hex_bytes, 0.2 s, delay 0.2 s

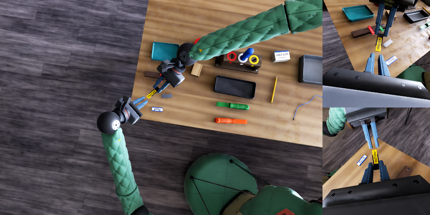R -9 937 210, -56 66 -49, -66 0 75, 18. L -74 952 154, 58 64 51, 66 -1 -75, 12. Camera 1804, 1 99 13, 100 -1 0

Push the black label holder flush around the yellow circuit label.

800800800800800800FFE85C802867800800800E49
